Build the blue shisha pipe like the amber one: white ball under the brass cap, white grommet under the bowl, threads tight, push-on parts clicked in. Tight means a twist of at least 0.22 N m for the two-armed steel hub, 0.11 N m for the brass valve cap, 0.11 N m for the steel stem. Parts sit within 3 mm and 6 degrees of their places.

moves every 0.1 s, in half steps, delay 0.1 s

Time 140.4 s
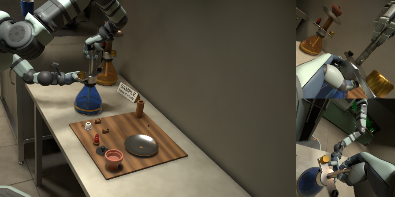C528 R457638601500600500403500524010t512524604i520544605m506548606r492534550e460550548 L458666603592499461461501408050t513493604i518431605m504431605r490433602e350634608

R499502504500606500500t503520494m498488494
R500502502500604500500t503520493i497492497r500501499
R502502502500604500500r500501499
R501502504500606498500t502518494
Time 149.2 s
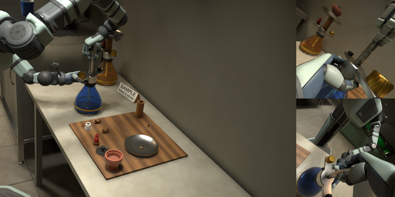C528 R457638601500600500401500483010t513524604i520544605m506548605r492534552e459555555 L458666603592499461461501408050t514493604i519431605m504431605r490433602e350634608

R498500504500610500500r500500498
R498500504500610500500r500500498
R499500504500612498500r500500498e491460440
R499500504500610498500t501514496r500501498
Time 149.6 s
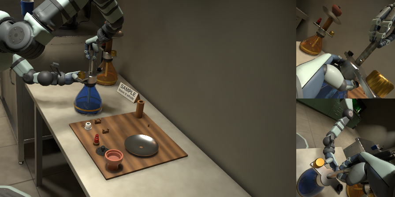C528 R457638602499600500421500561009t513524604i520544605m506548605r492534550e460545541 L458666603592499461461501408050t513493604i519431605m504431605r490433602e350634608

R500500502502610498500t501513496r500501498
R502500502502610500500t501515496i498494498m499491496
R502500502500610500500t502517494i498493497m499490495r500501499
R502500502500608500500t502519494i498492497m499488495e423468539
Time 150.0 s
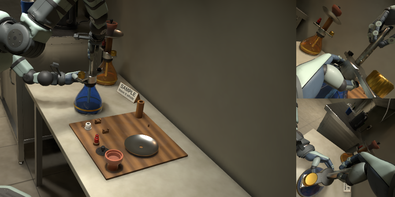C528 R457638602499600500491500600009t513524604i520545605m505549605r492535548e454537533 L458666603592499461461501408050t513494604i519431605m504431605r490433602e350634608

R502500500500608498500t502518494m499488494e434482544
R504500501500604498500r500501499e458500547
R504500499500608500500e458510561
R504498497500610500500
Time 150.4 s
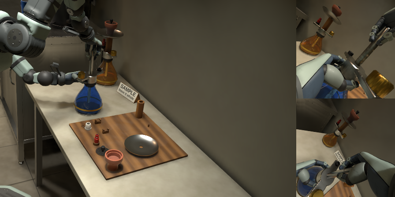C528 R457639603500600500564500577009t513525604i520544605m504548605r492536547e441533541 L458666603592499461461501408050t513494604i519431605m504431605r490433602e350634608

R504498497500612498500t501516495i498493497m500489495
R502498496500614498500t500512497i498495498m500491496
R503496494502612498500t500514496
R503498494502612500500t500513496
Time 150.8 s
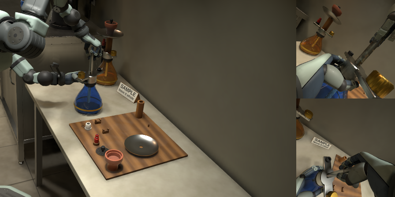C528 R458639602500600500600500494009t513524604i520544605m505548605r492536547e425539559 L458666603592499461461501408050t513494604i519431605m504431605r490433602e350634608

R501498494500612500500t500516495i498494497m500490495
R499498494500612500500t501518494i498493497m500489495
R497498494500610500500t501519493i498492496m500488494
R495498493500610500500
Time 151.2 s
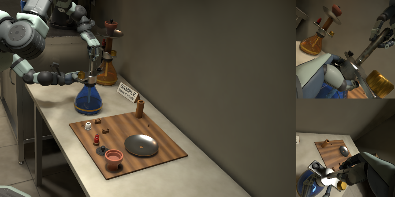C528 R459639602500600500569500428009t513524604i520544605m505548605r492536547e425548568 L458666603592499461461501408050t513494604i519431605m504431605r490433602e350634608

R495498495502608502500i498493497e509560537 Lt502462491i498520496m500511497
R494498497502610502500t501516494i498494497m498489494
R492498497502610500500t501516495i498494498e534540514
R492498497502610500500t500512496i499496498m498491495e563520494
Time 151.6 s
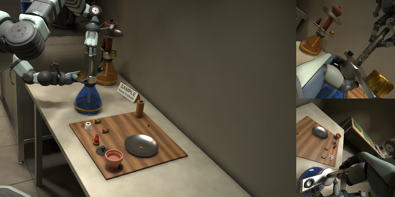C528 R458639601500600500494500400009t513525604i520544605m506549605r492536547e428561576 L458666603592499461461501408050t514494604i518431605m504431605r490433602e350634608

R494498497500602502500t500514496i498494498m499490495e584508476
R494498497499580504500t500516494i498493497m499489494e581504468
R494498497500552502500t500512497i499495499m499491496e560504471
R496498499500526500500t501515495i499495498m499490495
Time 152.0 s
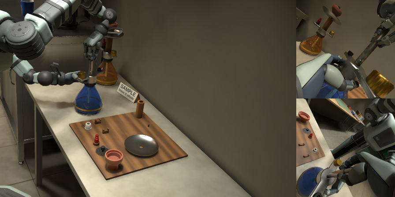C528 R458639601500600500433500426009t512524604i519544605m506548605r492536547e444563572 L458666603592499461461501408050t514494604i518431605m504431605r490433602e350634608

Rt502517495i499495498m499489495
Rt503519493i498494497m499488493
Rm499488494
Rt502512497i499497499m500492497
